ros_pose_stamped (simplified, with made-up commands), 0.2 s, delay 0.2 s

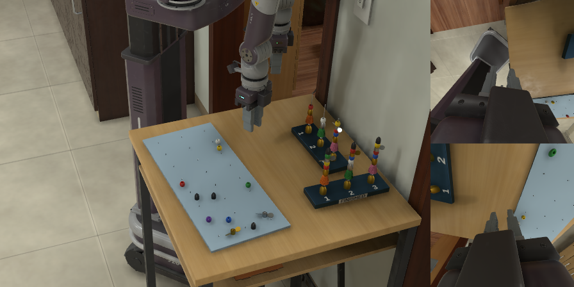R 312 -260 895, 0 0 -100, -26 -97 0, 23. L 256 23 907, -1 1 -100, 48 -88 -1, 26. Camera 889 -1619 1937, -36 71 -60, 89 46 1
right_pose: {position: {x: 0.3122, y: -0.2604, z: 0.8950}, orientation: {x: -0.992, y: 0.129, z: -0.002, w: 0.001}}
right_gripper: {position: 0.0235}
left_pose: {position: {x: 0.2564, y: 0.0233, z: 0.9074}, orientation: {x: -0.969, y: -0.246, z: 0.004, w: 0.004}}
left_gripper: {position: 0.0265}

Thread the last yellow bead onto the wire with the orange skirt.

right_pose: {position: {x: 0.2660, y: -0.2863, z: 0.8857}, orientation: {x: -0.963, y: 0.270, z: -0.002, w: 0.001}}
left_pose: {position: {x: 0.2562, y: 0.0236, z: 0.9074}, orientation: {x: -0.969, y: -0.247, z: 0.004, w: 0.004}}
